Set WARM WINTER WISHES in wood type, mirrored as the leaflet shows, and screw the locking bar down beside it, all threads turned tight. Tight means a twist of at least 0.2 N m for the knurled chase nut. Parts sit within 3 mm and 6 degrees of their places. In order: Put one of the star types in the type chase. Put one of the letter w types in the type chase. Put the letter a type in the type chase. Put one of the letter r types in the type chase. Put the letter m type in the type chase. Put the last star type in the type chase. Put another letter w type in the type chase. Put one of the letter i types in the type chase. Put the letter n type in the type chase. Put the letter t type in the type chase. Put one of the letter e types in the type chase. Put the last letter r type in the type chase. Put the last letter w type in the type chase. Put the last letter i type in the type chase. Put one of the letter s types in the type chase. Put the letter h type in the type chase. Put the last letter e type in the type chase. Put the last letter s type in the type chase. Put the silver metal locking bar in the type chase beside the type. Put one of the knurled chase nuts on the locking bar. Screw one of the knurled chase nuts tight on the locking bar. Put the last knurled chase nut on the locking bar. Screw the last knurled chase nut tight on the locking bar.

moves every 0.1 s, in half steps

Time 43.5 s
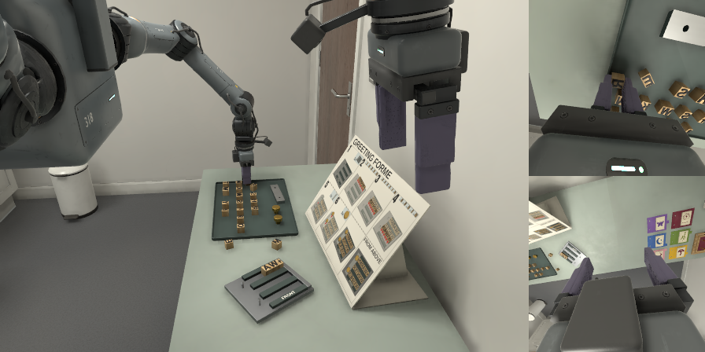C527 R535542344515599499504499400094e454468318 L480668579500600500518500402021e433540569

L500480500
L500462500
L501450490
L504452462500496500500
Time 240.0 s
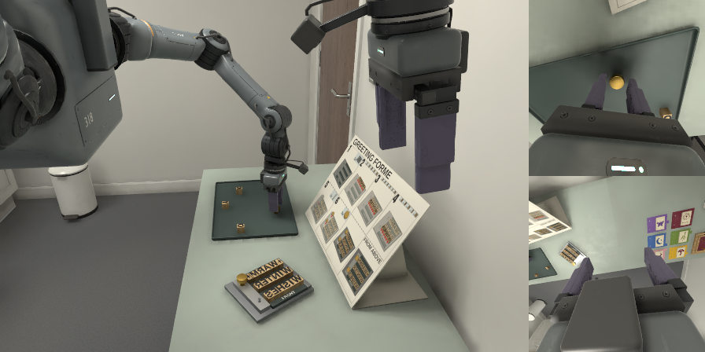C527 R535542344515599499504499400094e454468318 L506666528500600500467500406038e459545555

L500508500500500500462
L500504502
L500502500
L500502500
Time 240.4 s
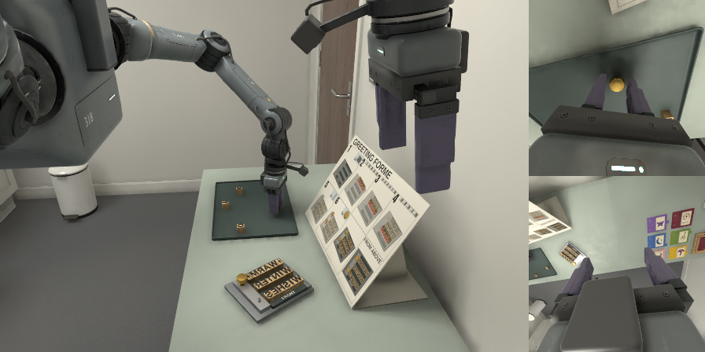C527 R535542344515599499504499400094e454468318 L506667528500600500467500406038e459546555

hold
hold
hold
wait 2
L500492500
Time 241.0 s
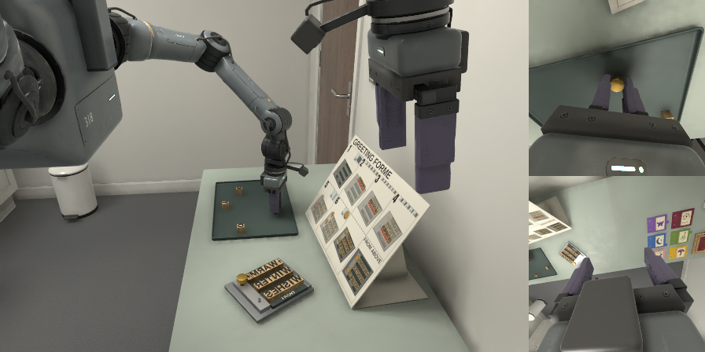C527 R535542344515599499504499400094e454468318 L506668528500600500467500406024e459546555

L500480500
L500460500500498500500
L500444494
L496446468500494500500
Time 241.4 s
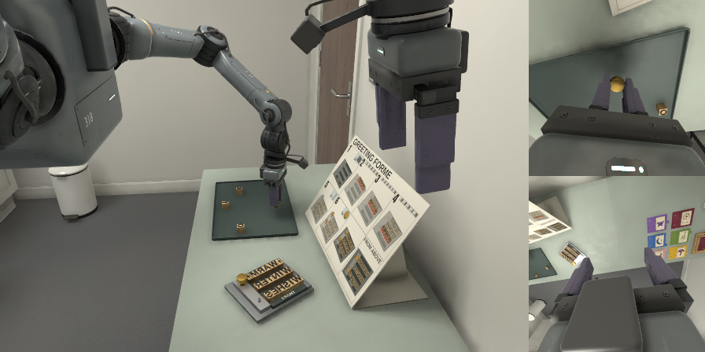C527 R535542344515599500504499400094e454468318 L506659527500600500467500405024e457542557

L492460436500488500500
L488478405500482502500
L487488387500478500500e544510463
L484496377500476500500e551516453
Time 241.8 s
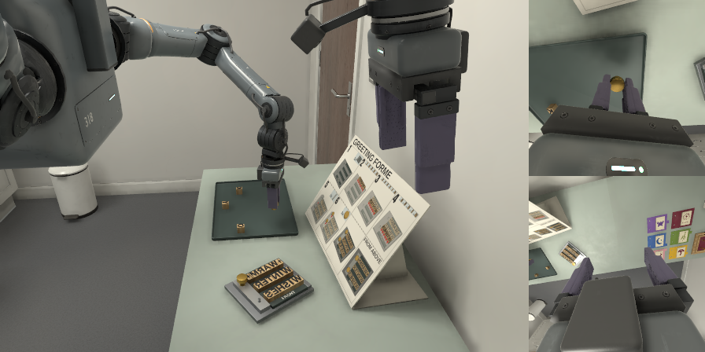C527 R535542344515599499504499400094e454468318 L503653508500600500480501402024e462542553

L484498375498472500500e553522445
L484500377498470500500
L484498377500470500500
L482498375500470502500
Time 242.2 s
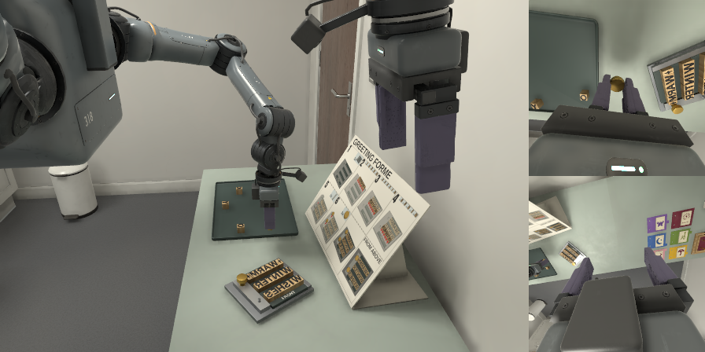C527 R535542344515599499504499400094e454468318 L500653480500600500502500400024e474548539

L484498375500470500500
L484498379500470500500
L484498379500470500500e540524399
L484498379500472500500e535518396
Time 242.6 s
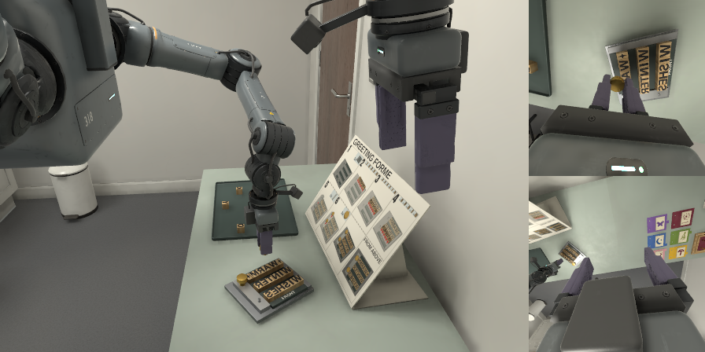C527 R535542344515599499504499400094e454468318 L496653456500600500522500402024e484554519

L487500385500476500500e531504392
L488504401500480500500e522500402
L491510418500484500500e509508421
L492518444500490500500
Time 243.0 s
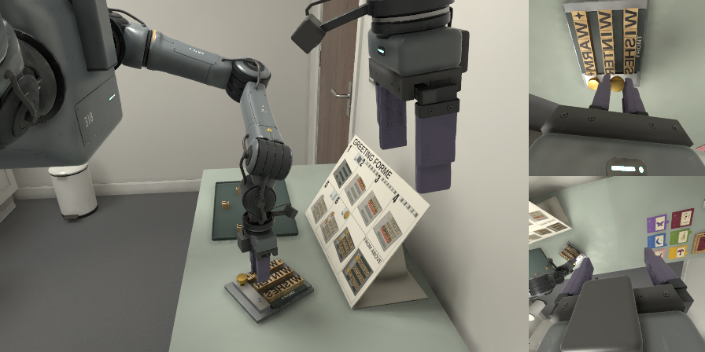C527 R535542344515599499504499400094e454468318 L493654430500600500540500408024e488556497

L496522462498494500500
L497522480498496500500
L498518494
L500512500
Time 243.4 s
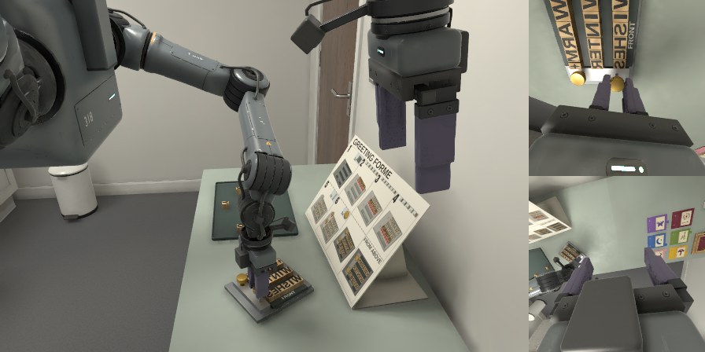C527 R535542344515599499504499400094e454468318 L492658425500600500543500410024e487559492

L500506500500498500500
hold
hold
hold
hold
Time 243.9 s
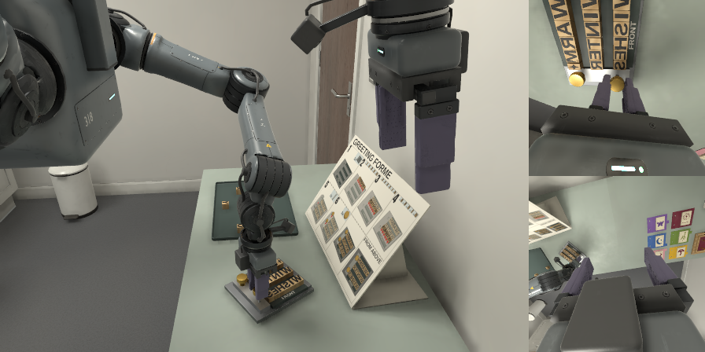C527 R535542344515599499504499400094e454468318 L492659425500600500544500410024e487560491

L502504500500452500500
L500508500500404500500
L498508502500388500500e488526505
L498506500500388500500e496510500
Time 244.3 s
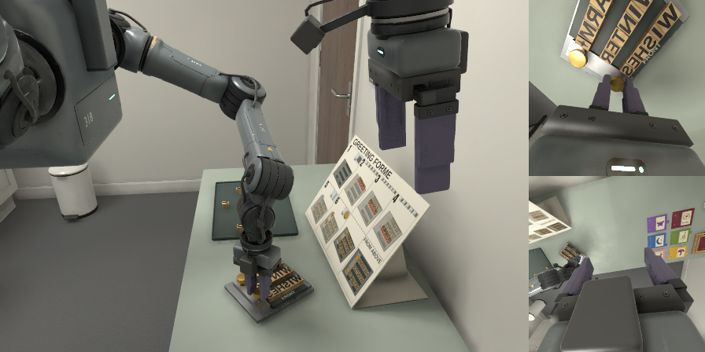C527 R535542344515599500504499400094e454468318 L492661425500600500591500459025e485565493

L500504498500388500500e500502496
L500502498500388500500e498506496
L502500498500386500500e500500498
L502500500500386500500e498502500
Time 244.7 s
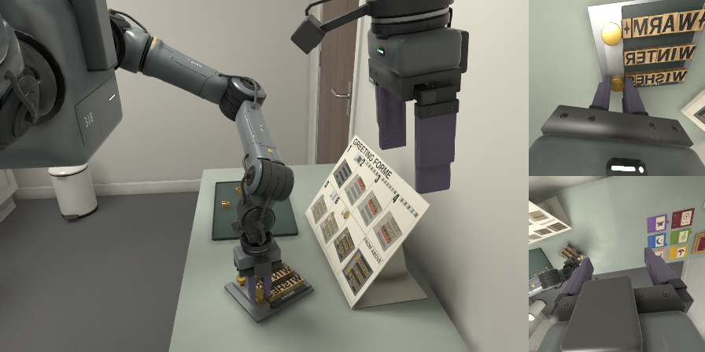C527 R535542344515599499504499400094e454468318 L493661425500600500590499543024e485565492

L502500500500388500500e498504502
L500502500498386500500
L500504500498386500500e485526509
L498504500500404500500
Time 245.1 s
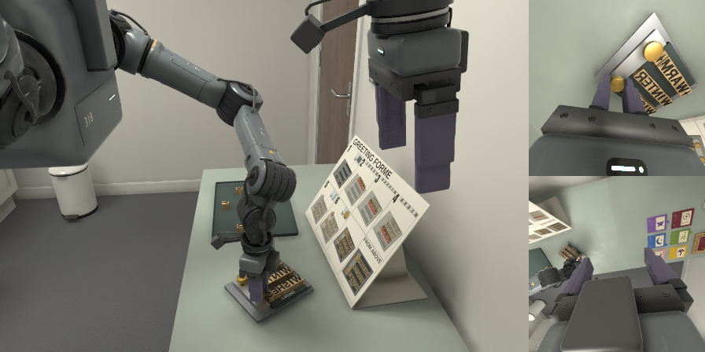C527 R535542344515599499504499400094e454468318 L493662425500600500527500596025e483569493

L498502500500484500500
L500502498500570500500
L500504498500608500500e518470493
L500504498500616500500
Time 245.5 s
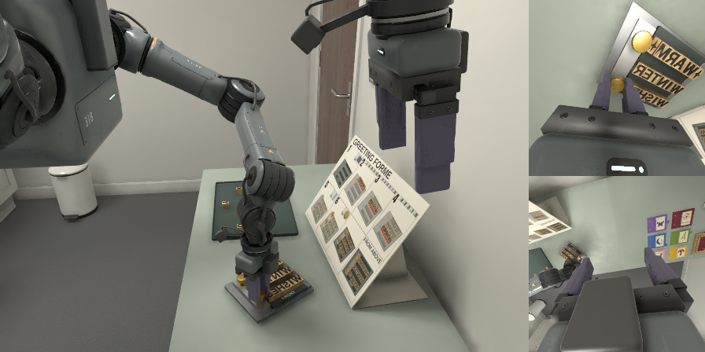C527 R535542344515599500504499400094e454468318 L492662425500600500561500579024e484567492

L500504498500616500500
L500504498500616500500e517464487
L500504498500618500500
L500504498500618500500
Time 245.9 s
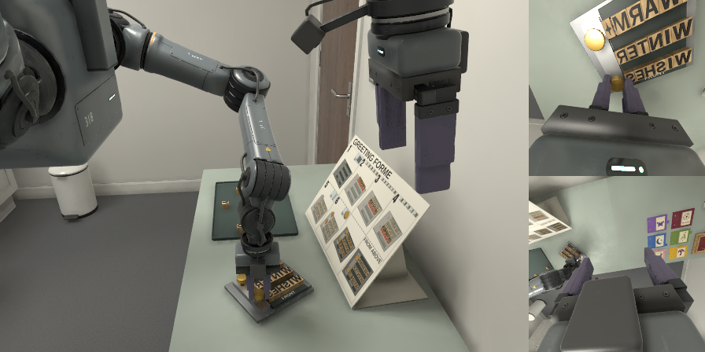C527 R535542344515599499504499400094e454468318 L493662425500600500600500492024e488559490

L500504498500618500500
L498502498500616500500
L498504498500616500500
L498504498500616500500
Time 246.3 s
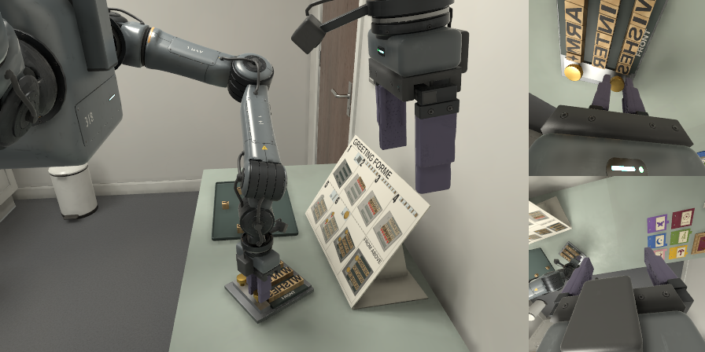C527 R535542344515599499504499400094e454468318 L493662425500600500556500417024e490552486

L498502498500616500500
L498502500500616500500e508460471
L498502500500616500500e505472480
L498504500500616500500e501488488
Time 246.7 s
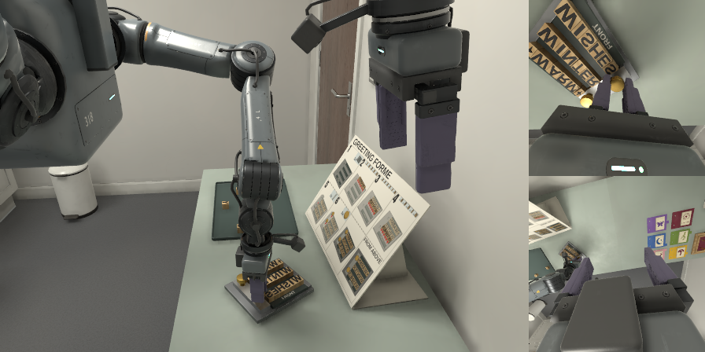C527 R535542344515599499504499400094e454468318 L493662425500600500482500402024e492544481

L498504500500614500500e501492490
L498504500500614500500e500500498
L498502500500616500500e498510506
L498502500500616500500e500502498
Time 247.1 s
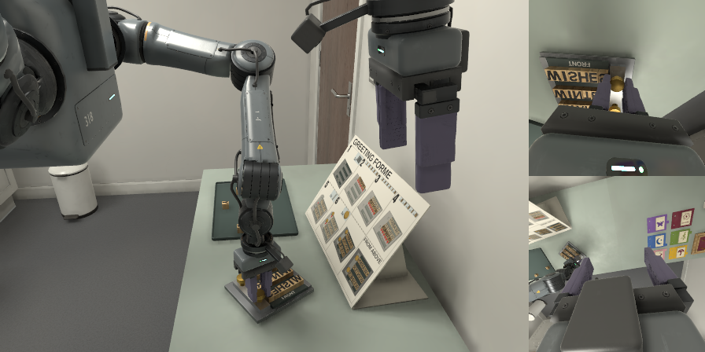C527 R535542344515599499504499400094e454468318 L493662425500600500408500462024e492544481

L498502500500614500500e500500498
L498502500500614500500e500502498
L500502500500616500500e500504498
L500502500500616500500e500502498
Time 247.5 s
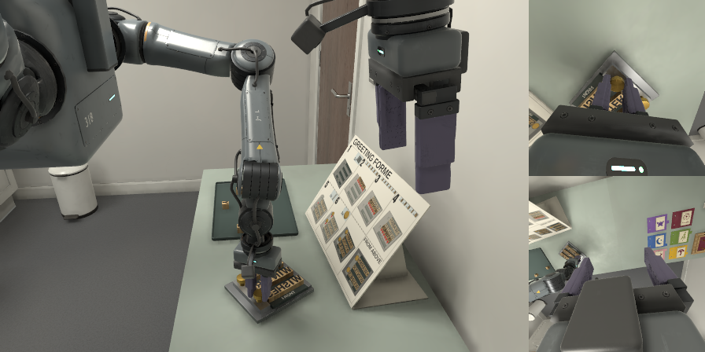C527 R535542344515599499504499400094e454468318 L492662425500600500412500547024e492543481

L500502500500614500500e500498496
L500502500500614500500
L500502500500616500500
L500502500500608500500
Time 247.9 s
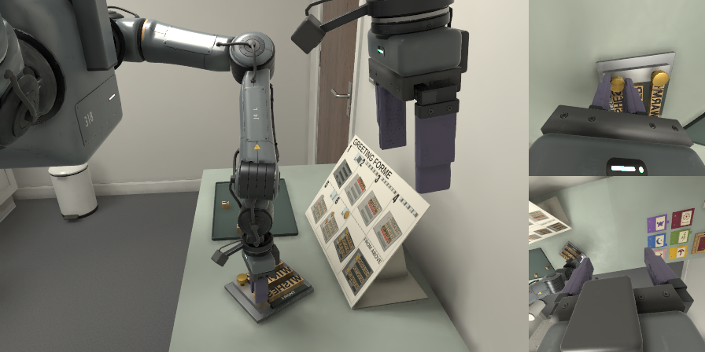C527 R535542344515599499504499400094e454468318 L492662425500600500480500598024e492539477

L500502500500566500500e498470472
hold
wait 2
L500502500500500500510
L500502500500500500509
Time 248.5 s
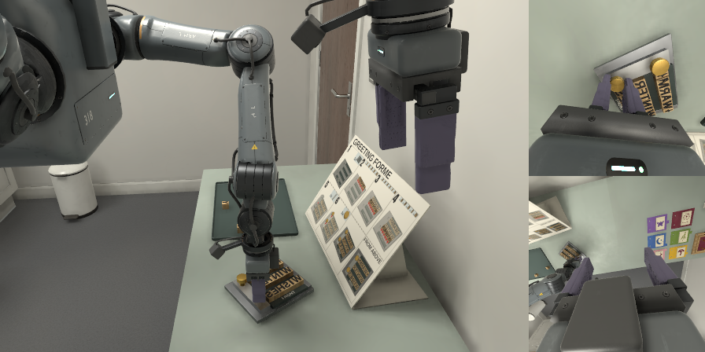C527 R535542344515599500504499400094e454467318 L492662425500600500499500600024e492535473

hold
hold
hold
L500502500
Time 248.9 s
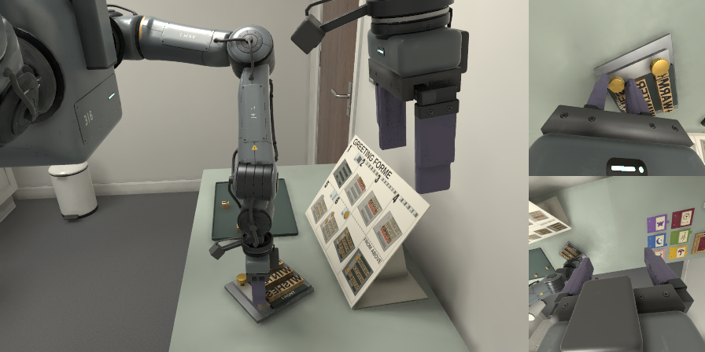C527 R535542344515599499504499400094e454467318 L492662425500600500499500600033e492535473

L500500500500490498500
L500500500500450498500
L500500500500408500500
L500500500500390500500e499548540
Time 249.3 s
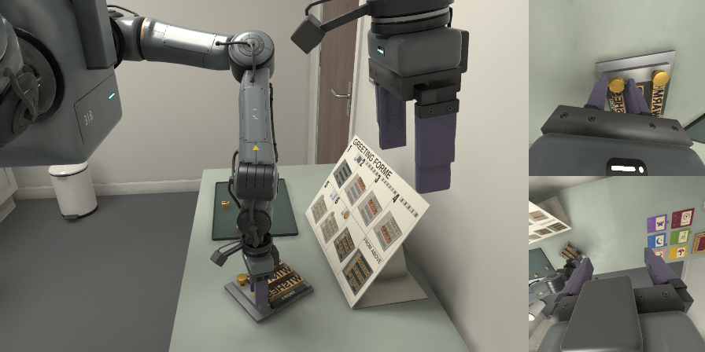C527 R535542344515599499504499400094e454467318 L492662425500600500463500593033e492539477

L500500498500386500500e495558546
L500500500500386500500
L502500502500386500500
L500500500500388500500
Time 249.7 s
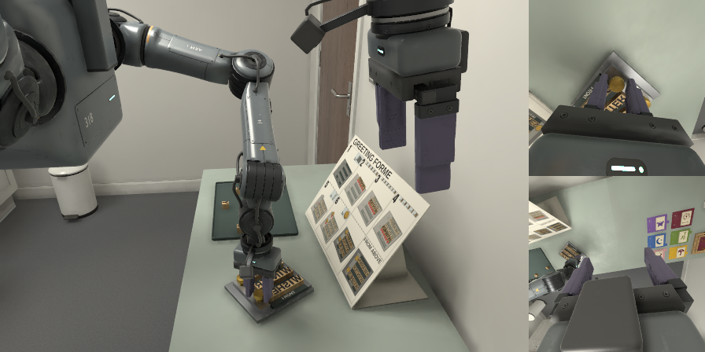C527 R535542344515599499504499400094e454468318 L492662425500600500409500541033e491550485

L498500500500388500500
L500500500500386500500
L502500500500386500500e489530515
L500500498500388500500
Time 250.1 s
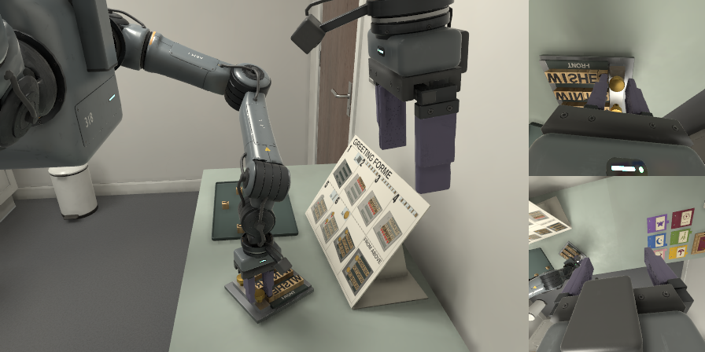C527 R535542344515599500504499400094e454468318 L493662425500600500416500446033e488558489

L500500500500388498500
L500502500500386498500
L500502500500386500500
L500500500500386500500e488522505
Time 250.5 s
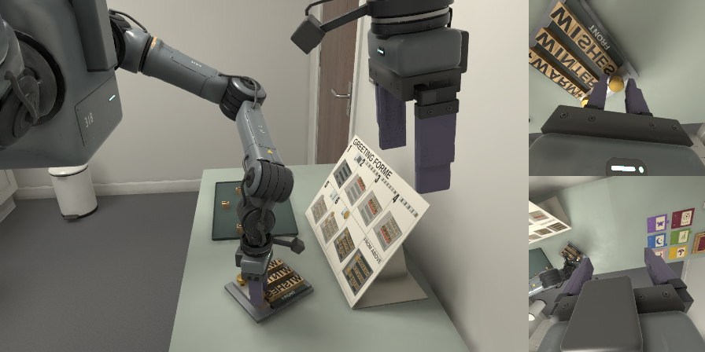C527 R535542344515599499504499400094e454468318 L492662424500600500487500401033e484566492

L500500500500386500500e496506500
L500500498500386500500e500500500
L500500500500386500500e502496498
L500498500500386500500e500498500
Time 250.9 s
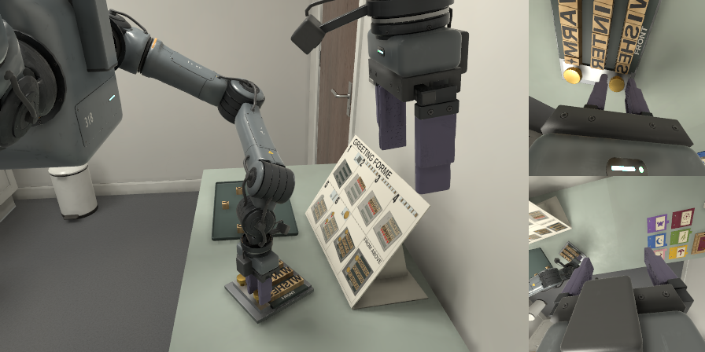C527 R535542344515599499504499400094e454468318 L492662425500600500568500427033e484567492

L500498500500386500500e498502500
L498500500500386500500e502498500
L500500500500386500500e504494500
L500500500500388500500e500500500
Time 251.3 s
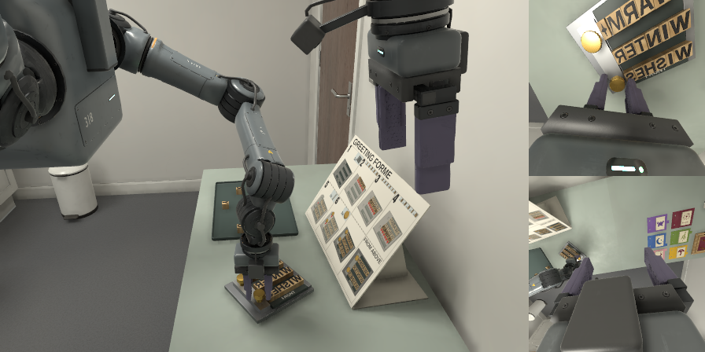C527 R535542344515599499504499400094e454468318 L492662425500600500600500506033e484566492

L500500500500386500500e500500500
L500500500500386500500e500498500
L500500500500386500500e498502502
L500500500498386500500
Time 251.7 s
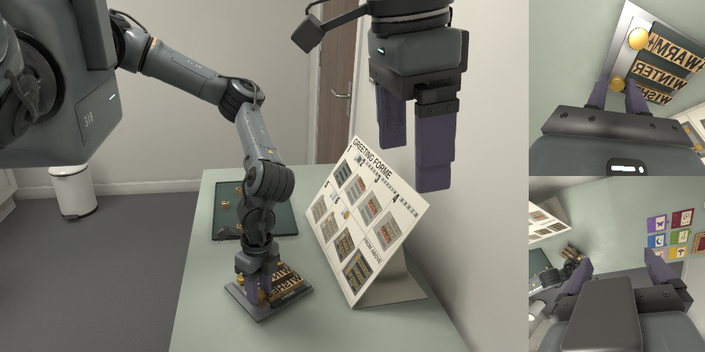C527 R535542344515599499504499400094e454468318 L492662425500600500559500580033e484567492

L500500500500394500467
L500500500500430500500e490516503
L500500498500468500500
L500500500500490500500
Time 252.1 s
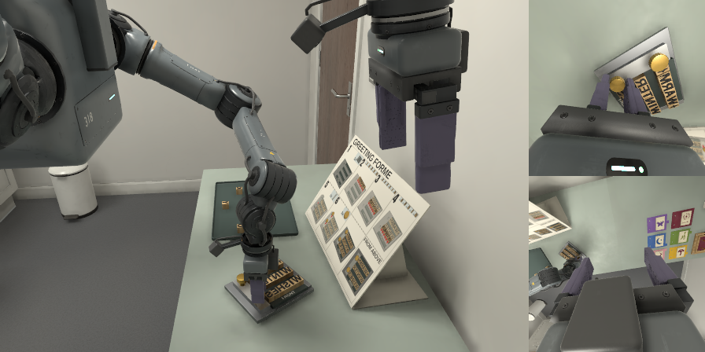C527 R535542344515599499504499400094e454468318 L492662425500600500508500600025e482570493

L500500498500506500500
L500500498500548500500
L500500500500592500500
L500500498500610500500e520466493
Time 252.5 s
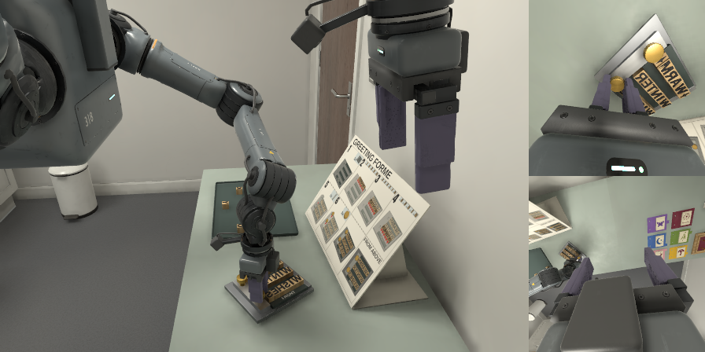C527 R535542344515599499504499400094e454468318 L492662425500600500543500590024e483568493

L500500498500612500500
L500500498500614500500
L500500498500614500500e517462487
L500500498500612500500
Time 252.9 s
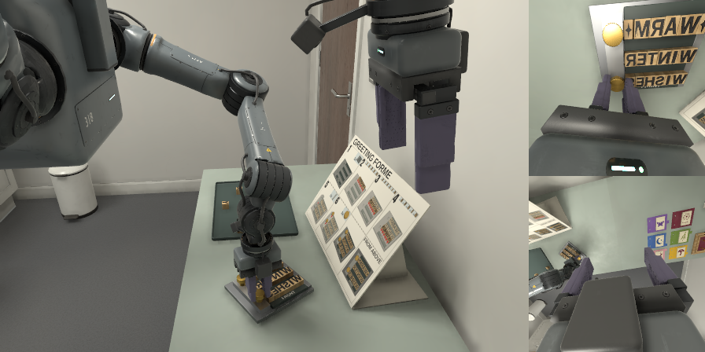C527 R535542344515599499504499400094e454468318 L492662425500600500597500525024e487560490

L500500498500612500500
L500500498500614500500
L498502498500614500500e513460477
L498502498500612500500
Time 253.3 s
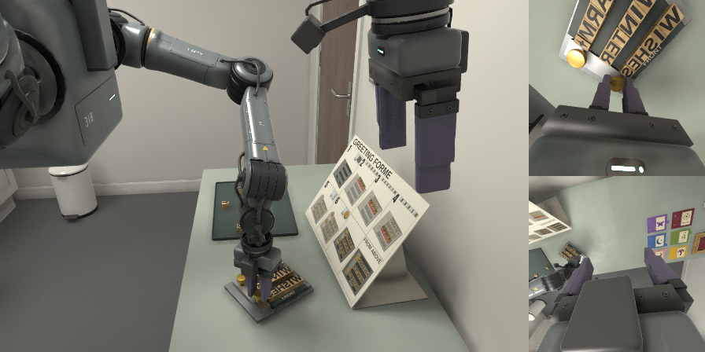C527 R535542344515599500504499400094e454468318 L493662425500600500582500442024e490552486

L498502498500612500500
L498502500500614500500
L498500500500614500500e505480484
L498502500500612500500e501494492
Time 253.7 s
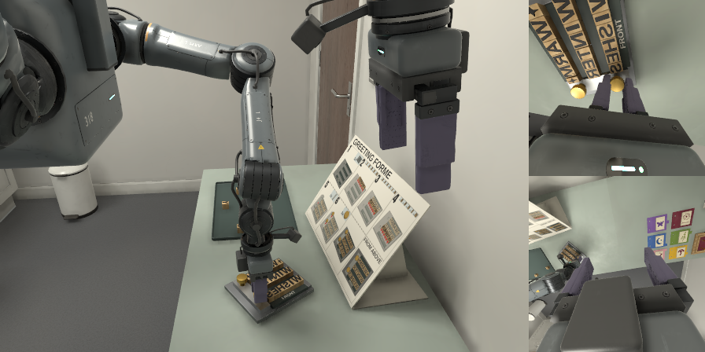C527 R535542344515599499504499400094e454468318 L493662425500600500508500400024e492545482

L498502500500612500500e500502500
L498502500500614500500e498506502
L498502500500614500500e498506502
L498502500500614500500e500500496
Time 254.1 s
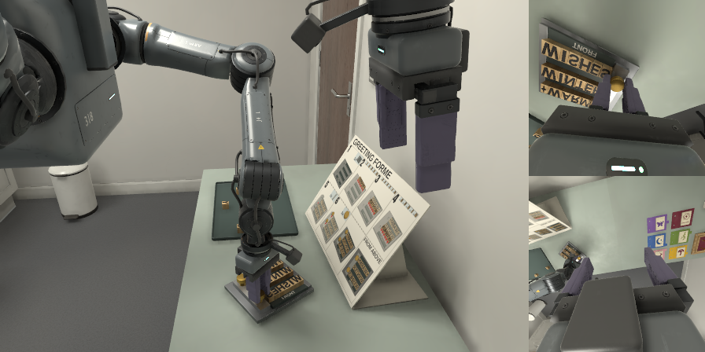C527 R535542344515599499504499400094e454467318 L493662425500600500429500430024e492545482

L498500500500612500500e500502500
L498500500500612500500e500504500
L498502500500612500500e500500498
L500502500500614500500e500500498
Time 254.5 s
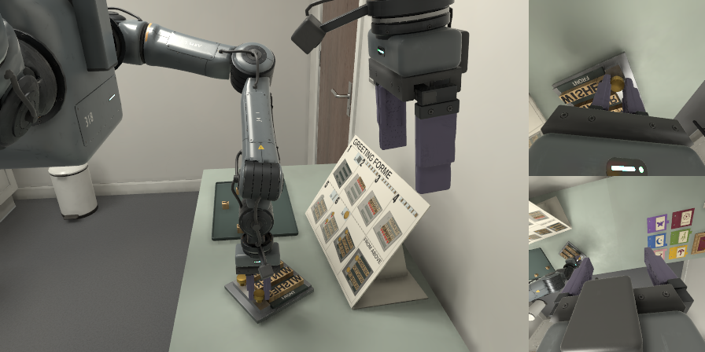C527 R535542344515599499504499400094e454468318 L492662425500600500400500509024e492545482

L500502500500614500500e500500498
L500502500500612500500
L500502500500614498500
L500502500500614498500
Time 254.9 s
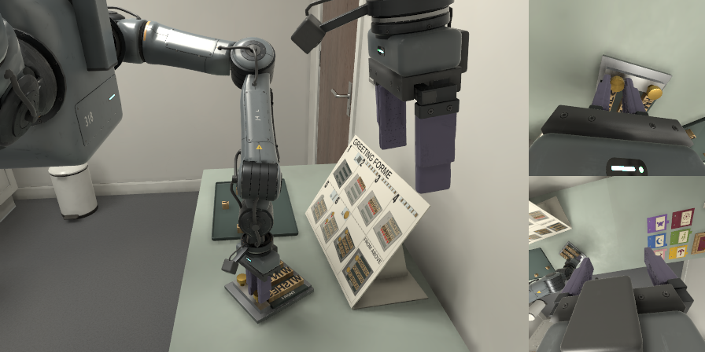C527 R535542344515599499504499400094e454468318 L492662425500600500443500582025e492541479

L500502500500604500500
L500500500500564500500
L500500500500522500500
hold
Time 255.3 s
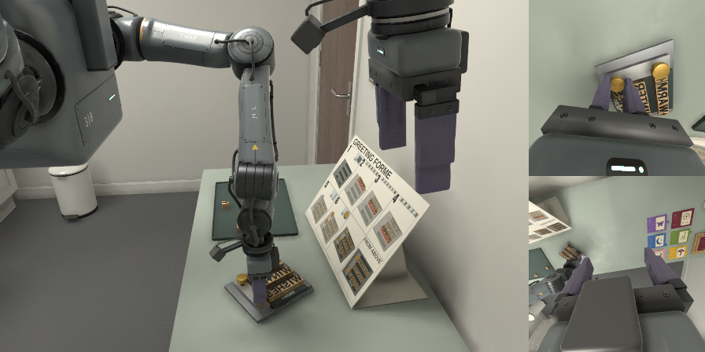C527 R535542344515599499504499400094e454468318 L492662425500600500490500600024e492536474

hold
L500500500500500500510
L500500500500500500509
hold
hold
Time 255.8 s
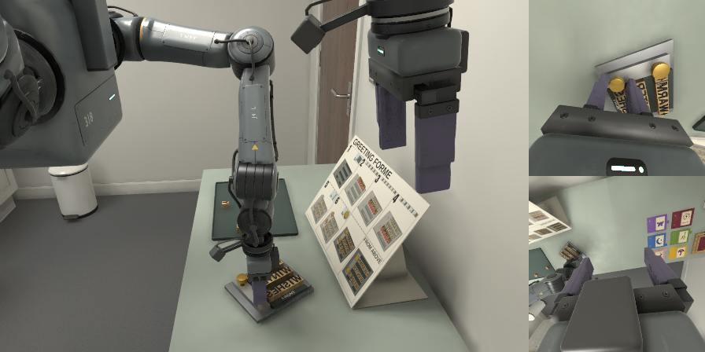C527 R535542344515599499504499400094e454468318 L492662425500600500490500600034e492536474

L500500500500490500500
L500500500500450500500
L500500500500408500500
L500502500500390500500
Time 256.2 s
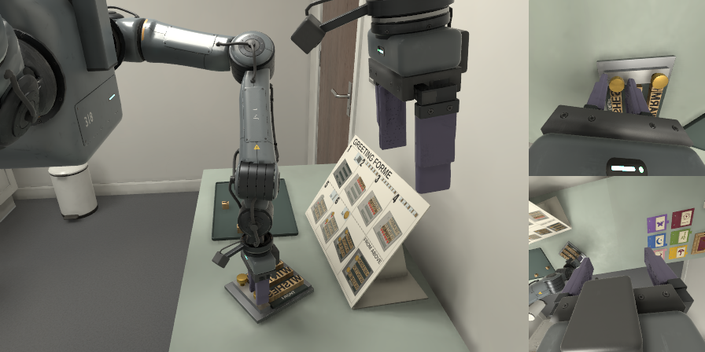C527 R535542344515599499504499400094e454468318 L492662425500600500465500593033e492540478

L500502500500388500500
L500500500500388500500
L500500500500386500500
L500500500500386500500
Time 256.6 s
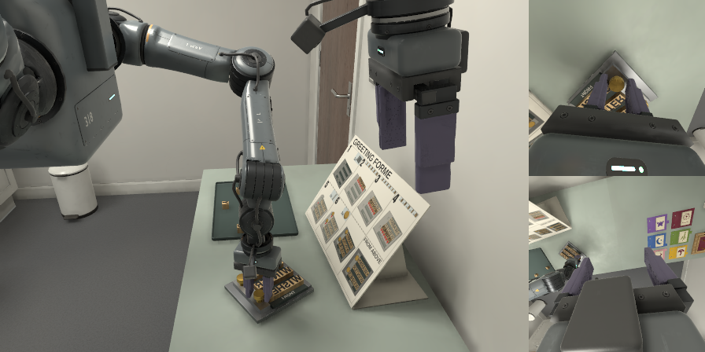C527 R535542344515599500504499400094e454468318 L492662425500600500403500523033e491549485

L500500500500388500500
L500500500500386500500
L500500498500386500500
L500502500500386500500
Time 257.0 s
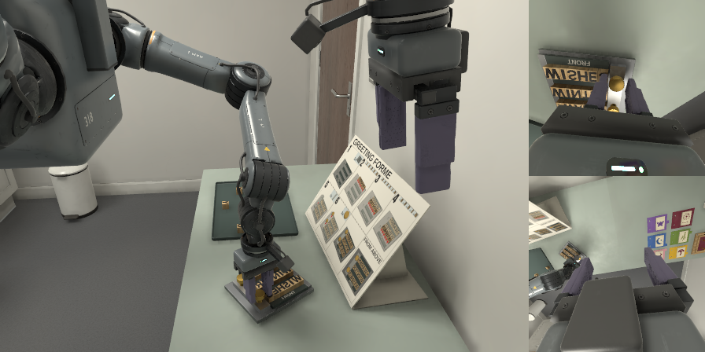C527 R535542344515599500504499400094e454468318 L492662425500600500420500439033e488558489

L500500500500388500500
L500500500502388500500
L500500498500386500500
L500500498500386500500e488524507
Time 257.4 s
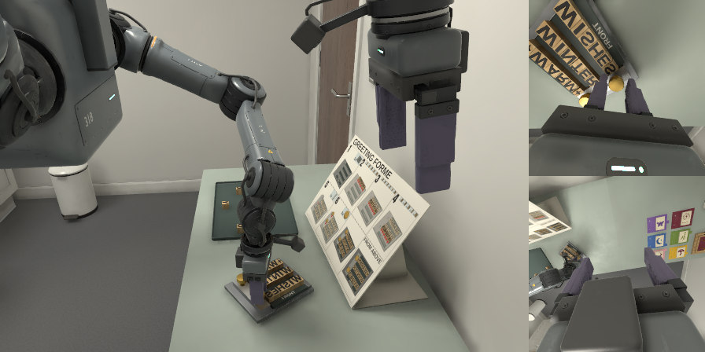C527 R535542344515599499504499400094e454468318 L492662424500600500495500400033e484566492

L500500502500386500500e496508500
L502500498500386500500e502498498
L500500500500388500500e500500498
L500500500500388500500e498502500
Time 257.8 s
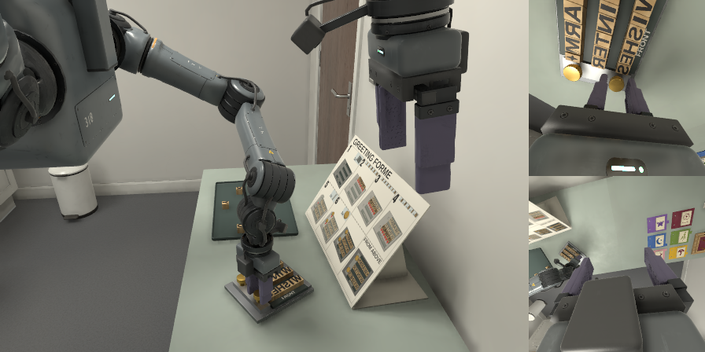C527 R535542344515599499504499400094e454468318 L492662425500600500573500432033e484567493

L500500500500386500500e502496498
L500500500500386500500e500502498
L500500500500386500500e500502500
L498500500500386500500e502496498
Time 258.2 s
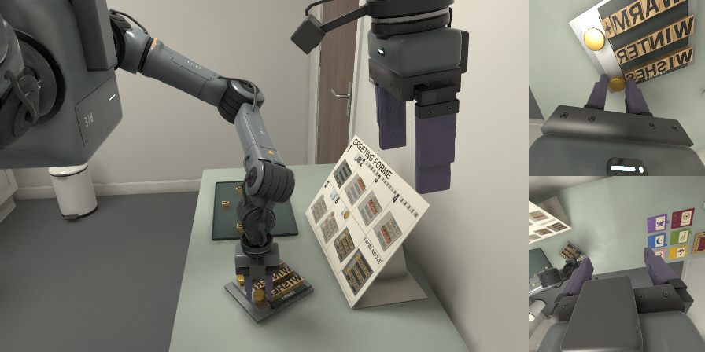C527 R535542344515599499504499400094e454468318 L492662425500600500599500513033e484567493

L500500500500388500500e498502500
L500500500500386500500e498502500
L500500500500386500500
L502500498500388500500e488522505
